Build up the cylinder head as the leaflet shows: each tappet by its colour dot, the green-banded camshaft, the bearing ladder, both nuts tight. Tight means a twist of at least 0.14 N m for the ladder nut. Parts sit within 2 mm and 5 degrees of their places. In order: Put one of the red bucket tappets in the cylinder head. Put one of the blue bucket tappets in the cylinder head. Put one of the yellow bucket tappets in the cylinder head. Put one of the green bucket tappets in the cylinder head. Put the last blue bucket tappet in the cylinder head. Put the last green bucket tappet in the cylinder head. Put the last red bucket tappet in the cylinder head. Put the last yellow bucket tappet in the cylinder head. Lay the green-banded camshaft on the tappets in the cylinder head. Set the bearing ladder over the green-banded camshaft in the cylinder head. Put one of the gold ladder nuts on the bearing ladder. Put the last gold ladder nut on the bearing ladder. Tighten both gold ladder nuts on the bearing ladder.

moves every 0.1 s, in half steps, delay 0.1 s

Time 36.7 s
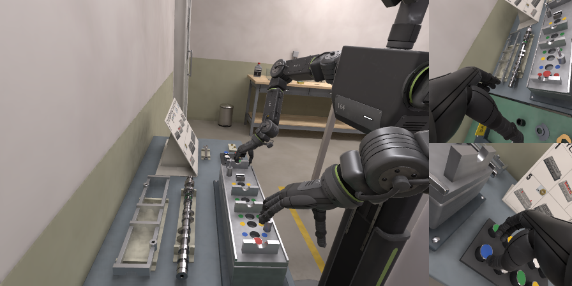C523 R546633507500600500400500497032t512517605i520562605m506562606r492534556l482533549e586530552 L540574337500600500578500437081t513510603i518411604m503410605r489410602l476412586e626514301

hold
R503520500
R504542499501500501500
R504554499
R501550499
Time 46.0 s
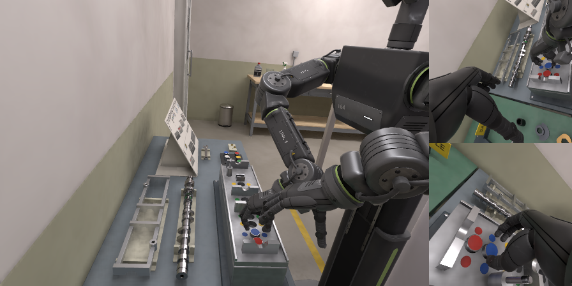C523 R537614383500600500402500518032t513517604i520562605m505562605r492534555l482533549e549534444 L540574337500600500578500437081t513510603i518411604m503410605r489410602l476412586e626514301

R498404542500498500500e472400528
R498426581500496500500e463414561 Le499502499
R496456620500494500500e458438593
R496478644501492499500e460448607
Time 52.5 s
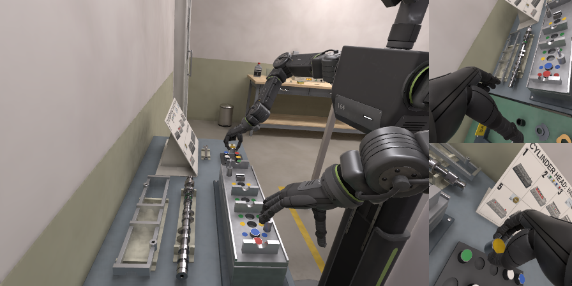C523 R531611507500600501401500513022t513521604i520555605m506557605r492535551l482534546e589523554 L540574337500600500578500437081t513510603i518411604m503410605r489410602l476412586e626514301

R509432362499472493500e421496469
R508460349500480492500e379508442
R507482342501486489500e357514417
R507494339501490489500
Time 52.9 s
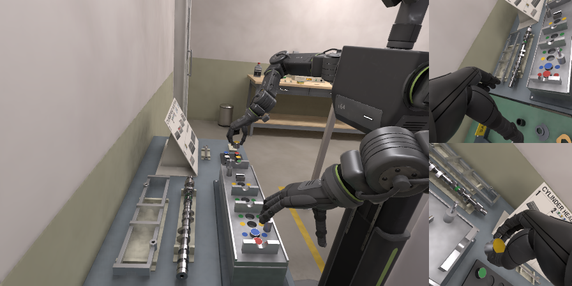C523 R532598485503600501400503495022t513521605i520556605m506557605r492535550l482534545e579522550 L540574337500600500578500437081t513510603i518411604m503410605r489410602l476412586e626514301

R509498338501490489500
R510498339501490489500e372512360
R512498338501490489500e380488339
R510496339502490490500e392458322
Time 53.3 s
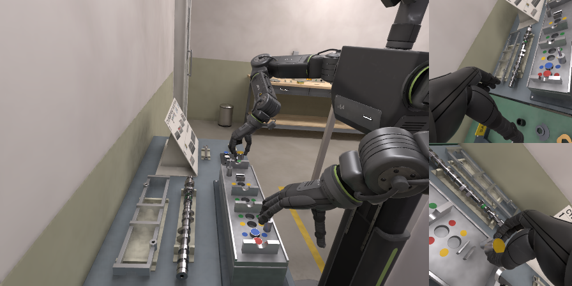C523 R533598457510599502401510489022t513521605i520556605m506557605r492535550l482534545e555526531 L540574337500600500578500437081t513510603i518411604m503410605r489410602l476412586e627514301

R507496339502490490500e414446311
R506496340502490490500e439452317
R509496340499490490500e465480331
R509496340499490490500e483500348
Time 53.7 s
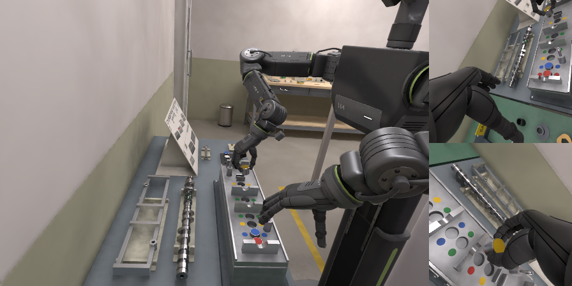C523 R534598430516599504403517484022t513521605i520556605m506557605r492535550l482534545e539518500 L540574337500600500578500437081t513510603i518411604m503410605r489410602l476412586e627514301

R508502346499492490500e498516356
R508514357500492492500e509528365
R509532386499492493500
R509560430
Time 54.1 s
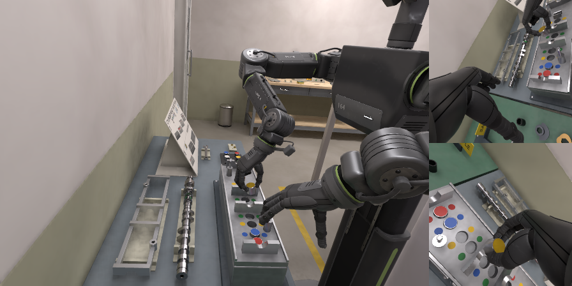C523 R534598403522597506405523480022t513521605i520556605m506557605r492535550l482534545e537519475 L540574337500600500578500437081t513510603i518411604m503410605r489410602l476412586e627514301

R507578469
R506582495
R505564506
R505536506
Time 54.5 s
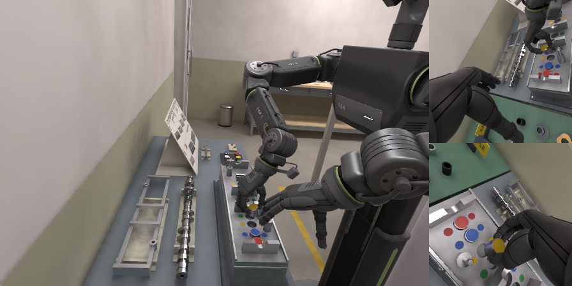C523 R535610393524597507406525477022t513521605i520556605m506557605r492535550l482534545e539529465 L540574337500600500578500437081t513510603i518411604m503410605r489410602l476412586e627514301

hold
hold
Rt499507499
R501500504
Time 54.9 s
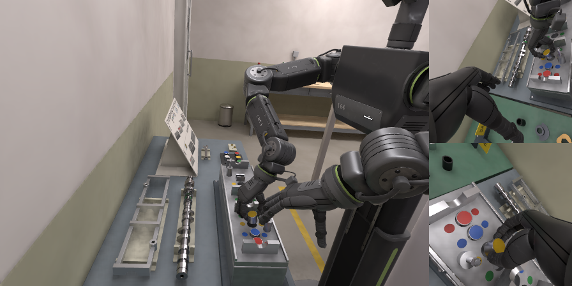C523 R536614393524597506406525477022t513521605i520556605m506557605r492535550l482534545e540532464 L540574337500600500578500437081t513510603i518411604m503410605r489410602l476412586e627514301

hold
hold
R501498504
R501498507
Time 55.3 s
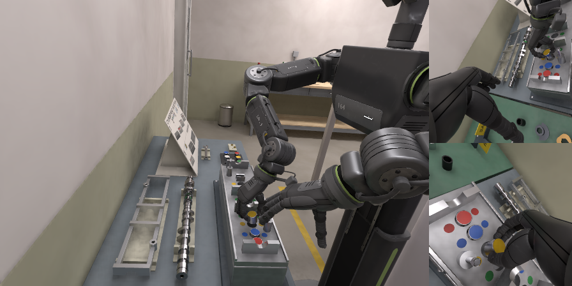C523 R536614394524597506406525477022t512521605i520556605m506557606r492535550l482534545e540532465 L540574337500600500578500437081t513510603i518411604m503410605r489410602l476412586e627514301

hold
hold
hold
hold
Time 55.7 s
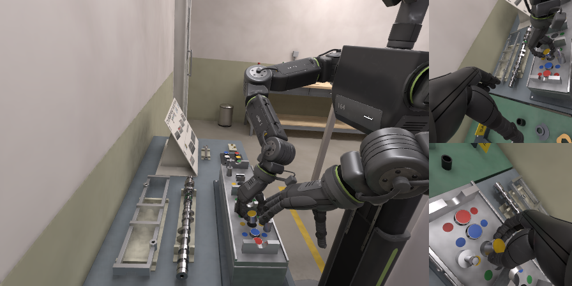C523 R536614394524597506406524477022t512521605i520556605m506557606r492535550l482534545e540532465 L540574337500600500578500437081t513510603i518411604m503410605r489410602l476412586e627514301

R503506500
R503514497
R504518499t501507498
R503516500
R499512501499502501500
